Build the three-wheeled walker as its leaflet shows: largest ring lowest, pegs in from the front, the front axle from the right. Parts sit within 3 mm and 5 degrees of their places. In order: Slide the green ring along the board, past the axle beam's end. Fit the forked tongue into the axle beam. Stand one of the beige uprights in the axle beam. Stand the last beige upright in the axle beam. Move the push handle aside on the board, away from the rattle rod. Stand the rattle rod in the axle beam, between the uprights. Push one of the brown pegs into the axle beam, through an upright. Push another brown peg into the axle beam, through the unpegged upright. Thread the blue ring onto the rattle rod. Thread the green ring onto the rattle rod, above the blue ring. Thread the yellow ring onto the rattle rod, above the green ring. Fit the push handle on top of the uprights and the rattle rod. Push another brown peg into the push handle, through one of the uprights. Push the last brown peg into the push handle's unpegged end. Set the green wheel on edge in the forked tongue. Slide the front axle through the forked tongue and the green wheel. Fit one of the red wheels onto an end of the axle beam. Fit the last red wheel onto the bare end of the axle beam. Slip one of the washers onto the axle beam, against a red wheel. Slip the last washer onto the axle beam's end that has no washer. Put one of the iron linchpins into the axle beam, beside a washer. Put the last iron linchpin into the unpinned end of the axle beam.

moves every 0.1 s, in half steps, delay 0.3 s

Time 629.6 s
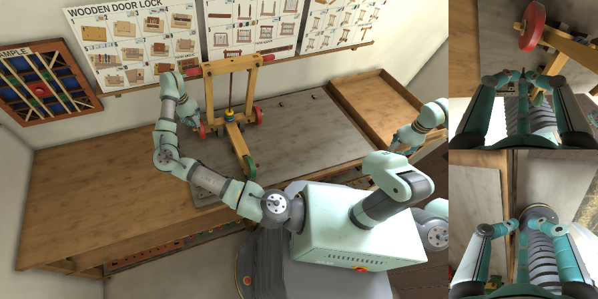C556 R687701382501600500487500401020t500482647i515509647m484509647e728638325 L471699417526597504536486592008t500512646i511493646m490494646e461665349

L500530534
L501512515501494506500i486508491m512508493
hold
hold
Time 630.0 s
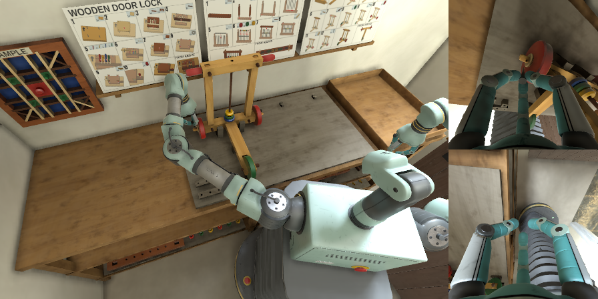C556 R687701382500600500487500401020t500482647i515509647m484509647e728638325 L467710429515599504523493597008t500512646i511493646m490494646e467667358

hold
hold
hold
Li487508493m513507493
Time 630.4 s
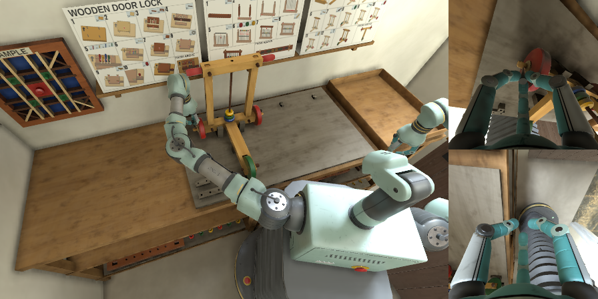C556 R687701382500600500487500401020t500482647i515509647m484509647e728638324 L467711430513599504521493597008t500512646i511493645m489494646e467668359

L505496497
L508496498
hold
hold
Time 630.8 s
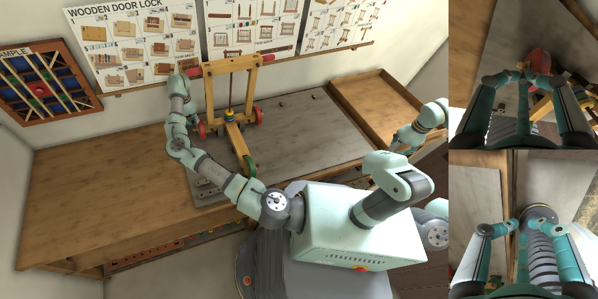C556 R687701382500600500487500401020t500482647i515509647m484509647e728638324 L467711430513599504521493597008t500512646i511493646m489494646e467668359

hold
hold
hold
L503498496
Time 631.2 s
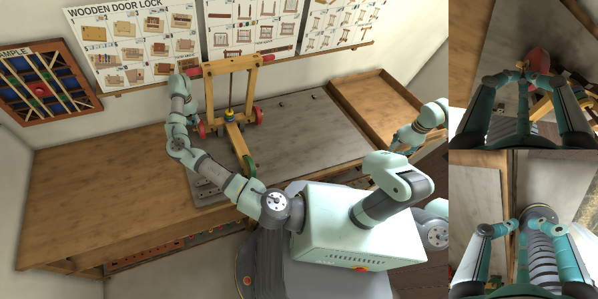C556 R687701382500600500487500401020t500482647i515509647m484509647e728638324 L468711430513599504521493597008t500512646i511493646m489494647e467668359

L504502495
L504506495
L503508496
L504508498
L504508498
L504510498
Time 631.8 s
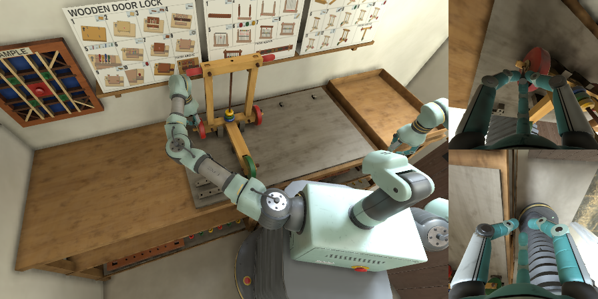C556 R687701382500600500487500401020t500482647i515509647m484509647e728638324 L468712430513599504521493597008t500512646i511493646m489494647e467668358

L504508498
L501496497
Li488509492m514506493
hold
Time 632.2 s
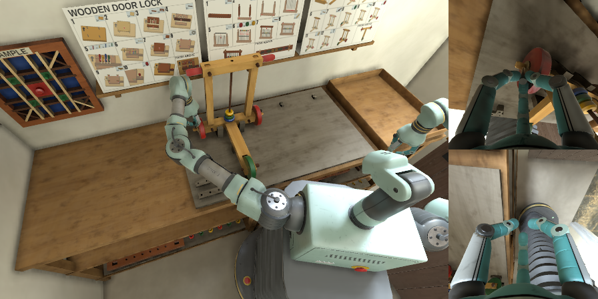C556 R687701382500600500487500401020t500482647i515509647m484509647e728638325 L469714430513599505521493597008t500512646i511493646m489494646e467669358

hold
hold
hold
L501492497
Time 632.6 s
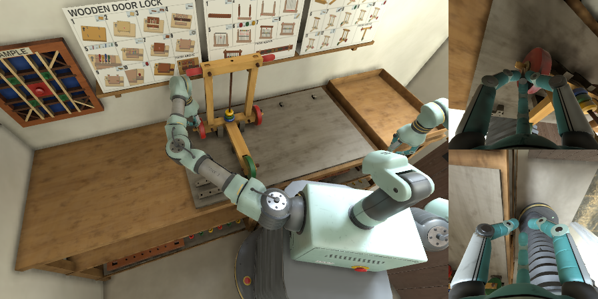C556 R687701382500600500487500401020t500482647i515509647m484509647e728638325 L469714430513599504521493597008t500512646i511493646m490494647e467669358

L501488497
L501486497
L501484497t500493497i491506495m509504495
hold
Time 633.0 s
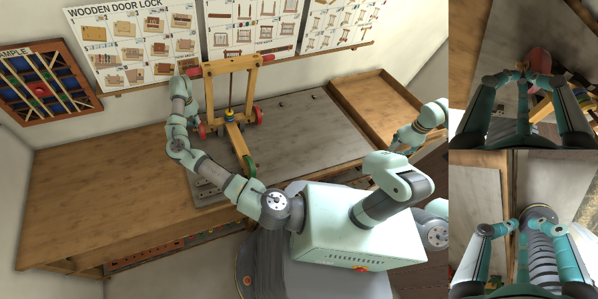C556 R687701382500600500487500401020t500482647i515509647m484509647e728638324 L469713430513599504521493597008t500512646i511494646m490494647e467669358

hold
hold
hold
hold
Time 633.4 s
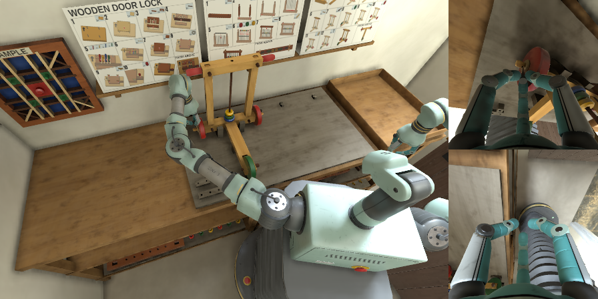C556 R687701382500600500487500401020t500482647i515509647m484509647e728638324 L468712430513599504521493597009t500513646i511493646m490494647e467668359

hold
L501496497
L500496496
hold
hold
L501498497
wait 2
L502498499
L500500500498500501500m509505495
L498504501
L500508500
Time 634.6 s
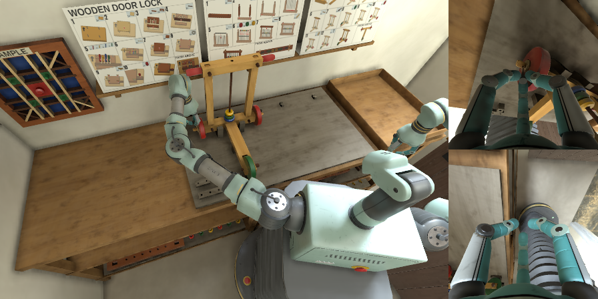C556 R687701382500600500487500401020t500482647i515509647m484509647e728638324 L468712430513599504521493597009t500513646i511493646m490494647e467668358

L502510499
L504510498
L504510498
L501496497
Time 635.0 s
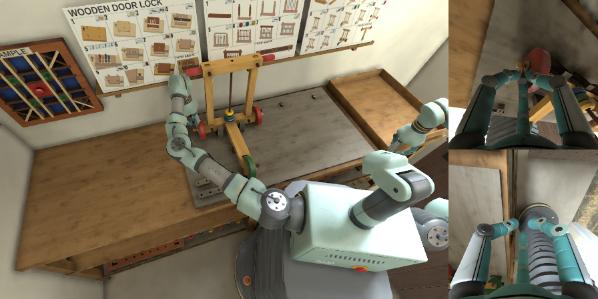C556 R687701382500600500487500401020t500482647i515509647m484509647e728638324 L468713430513599503521494598009t500513647i511493646m490494647e467668359

L499496498t500491496m510506495
hold
Li490507494
hold
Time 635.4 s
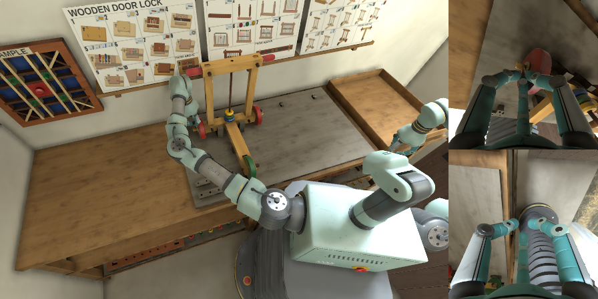C556 R687701382500600500487500401020t500482647i515509647m484509647e728638325 L468714430513599504521494597009t500513646i511494646m490494646e467669359

hold
L499494498
L499490498
L499486498
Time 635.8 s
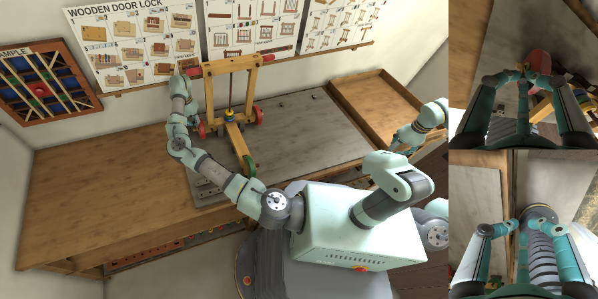C556 R687701382500600500487500401020t500482647i515509647m484509647e728638325 L468714431513599503521494597009t500513647i511494646m489494647e468669359

L501486497
hold
hold
L501494497
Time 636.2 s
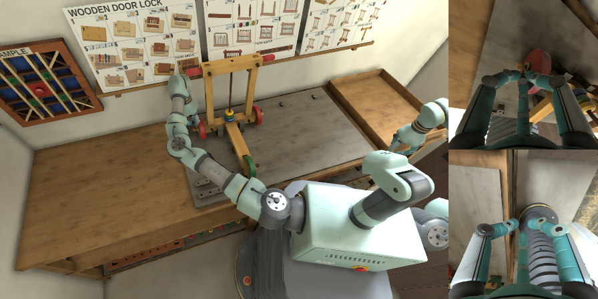C556 R687701382501600500487500401020t500482647i515509647m484509647e728638325 L468713431513599504521494597009t500513647i511494646m489494647e468668360

hold
L501496497
hold
L503498496
L506498494503500501500
L507498492
L509500491
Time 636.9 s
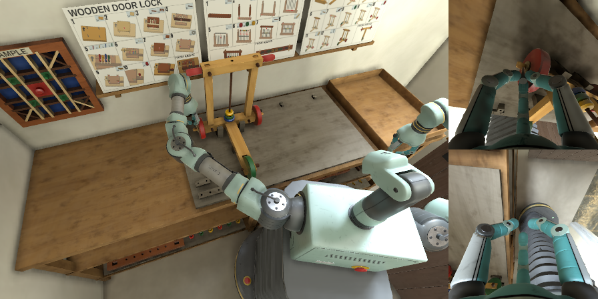C556 R687701382500600500487500401020t500482647i515509647m484509647e728638324 L468712431513599503521494597009t500513647i511494646m489494647e468668360

L509502491
L508506494
L505508497
L504510498
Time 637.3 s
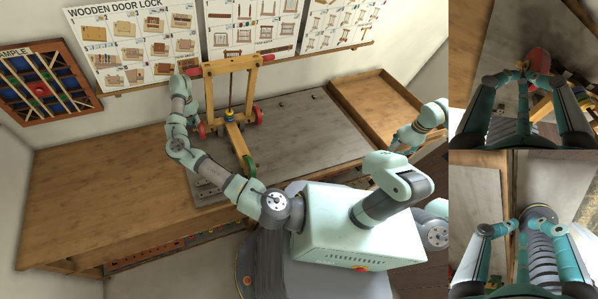C556 R687701382500600500487500401020t500482647i515509647m484509647e728638324 L469712430513599504521493597009t500513647i511494646m489494647e467668358

L502510499
L502508499
L502506499t500492496i492506496m509505495
hold
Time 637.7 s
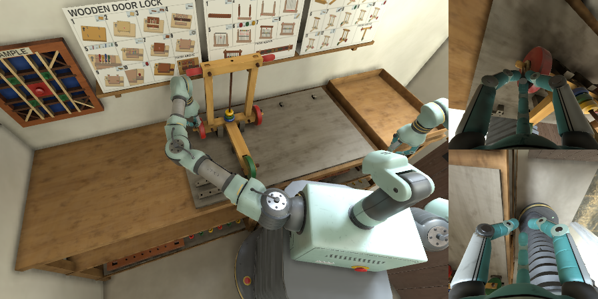C556 R687701382500600500487500401020t500482647i515509647m484509647e728638324 L469714430513599504521493597009t500513647i511494646m490494647e466669358

Li491506495
Li490506494
Lt500491495i489507493m510507494
Lt500490494i487507492m511508493
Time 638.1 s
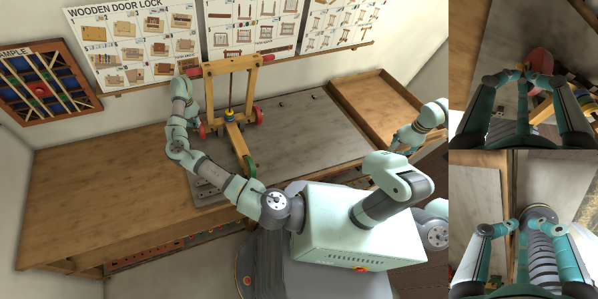C556 R687701382501600500487500401020t500482647i515509647m484509647e728638325 L469715430513599504521493597009t500512646i512494646m490493647e466670358

Lt500492496i490506495m509507495
Lt500497499i497502498m503502498
Lt500501500i501500500m499500500
Lt500502500i502499500m498499500
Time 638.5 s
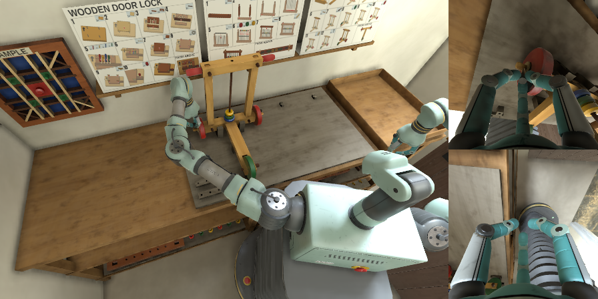C556 R687701382501600500487500401020t500482647i515509647m484509647e728638325 L469715430513599504521493597009t500512646i512494646m491493646e466670358

Lt500503500i502498500m497499500
Lt500504500i503498500m495498500
Lt500505500i503497500m493497500
Li501499500m492498500
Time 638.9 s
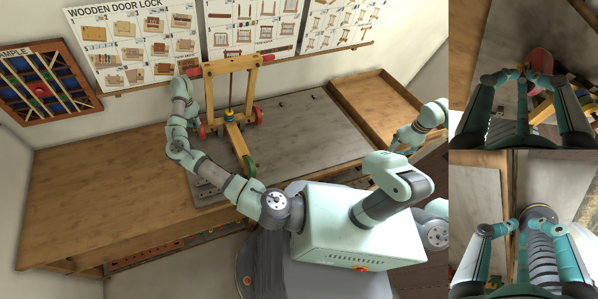C556 R687701382501600500487500401020t500482647i515509647m484509647e728638325 L469715430513599504521493597013t500515646i515493646m490492646e466670358

Lt500504500i500499500m493498501
L504496498m494499501
Lt500501500i499500500m496500501
Lt500496499i495503498m502504499
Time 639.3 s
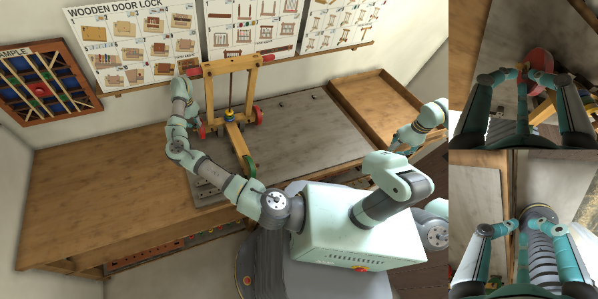C556 R687701382501600500487500401020t500482647i515509647m484509647e728638325 L469715430513599505521493597022t500519646i517491646m485489645e466670358

L504494498t500491497i489506495m509507496
L498488492t500488495i485508492m513510493
L493478486t500504502i505497502m496499502
L482462475
L478450466
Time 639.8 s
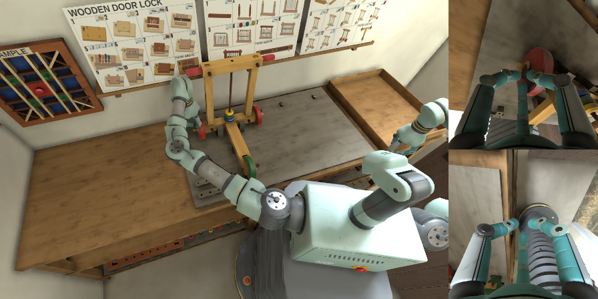C556 R687701382500600500487500401020t500482647i515509647m484509647e728638324 L469715430513599504522493597003t500511643i507496642m492495642e466670358

L478452466t500502501
L483462473
L490478485
L496488493
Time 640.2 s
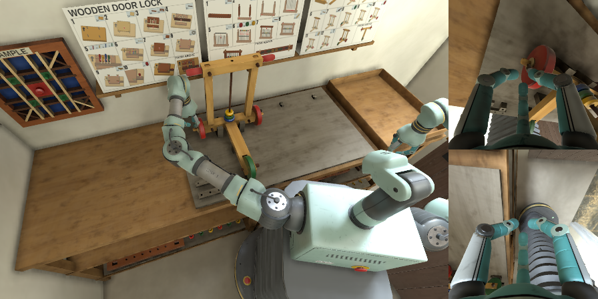C556 R687701382500600500487500401020t500482647i515509647m484509647e728638324 L466709426513599505521493597021t500519647i516491646m484491646e464667354

hold
hold
hold
L485482467502500499500t500504500i504498500m496498500
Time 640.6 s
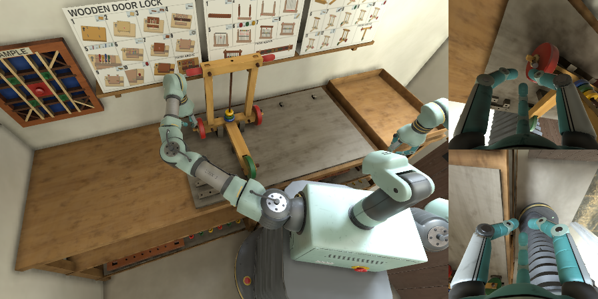C556 R687701382500600500487500401020t500482647i515509647m484509647e728638325 L465707424513599505521493597022t500519647i517490646m484491646e463666353

L468470435t500513500i511494500m489494500
L464468397t500518500i516491500m484491500
L472480374
L486496363i507496500
L496510360
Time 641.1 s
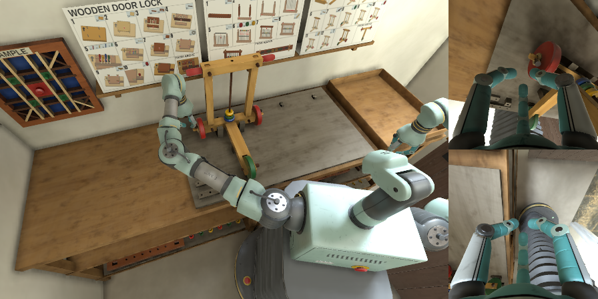C556 R687701382500600500487500401020t500482647i515509647m484509647e728638325 L462704419513599505521492597037t500528647i523487646m477487646e459665346

L501518368
L502522384498500501500
L501516420
L501508454
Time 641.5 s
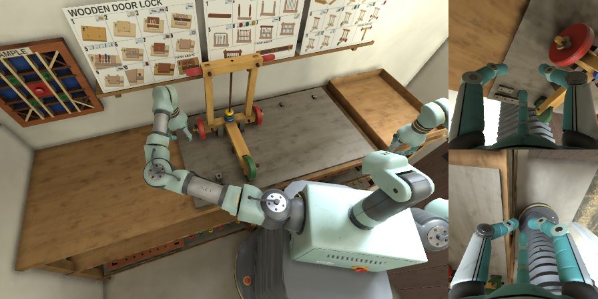C556 R687700382500600500487500401020t500482647i515509647m484509647e728638325 L459704398513599506521492597059t500538647i533481646m467481646e452666324

hold
L502498495
hold
hold
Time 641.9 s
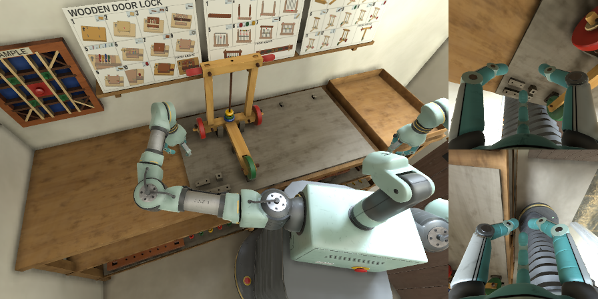C556 R687700382500600500487500401020t500482647i515509647m484509647e728638325 L459707386512599505521492597059t500538647i533481646m467481646e450665314

hold
hold
hold
hold
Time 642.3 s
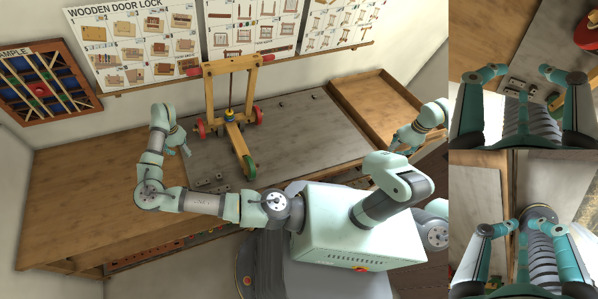C556 R687701382501600500487500401020t500482647i515509647m484509647e728638325 L459707385512599505521493597059t500538647i533481646m467481646e450665314

hold
hold
hold
hold
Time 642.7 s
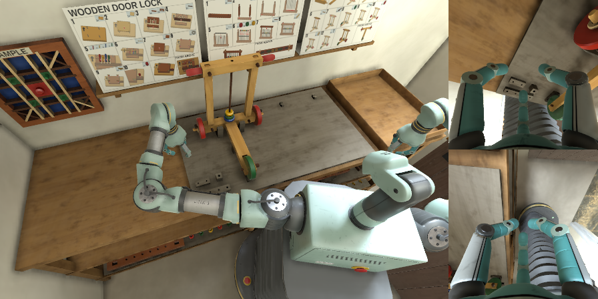C556 R687701382500600500487500401020t500482647i515509647m484509647e728638325 L459707385512599505521493597059t500538647i533481646m467481646e450665314

hold
hold
hold
hold
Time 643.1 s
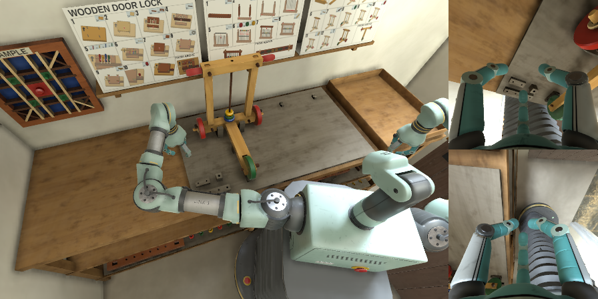C556 R687701382500600500487500401020t500482647i515509647m484509647e728638325 L459707385512599505521493597059t500538647i533481646m467481646e450665314

done
